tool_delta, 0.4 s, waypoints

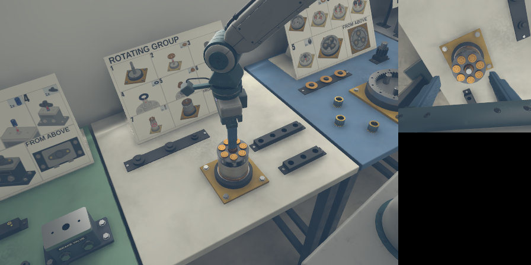R 21 550 571, 0 100 0, -14 0 99, 85. Camera 746, -7 69 72, 100 10 0

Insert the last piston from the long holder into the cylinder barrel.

R473509446500499500525
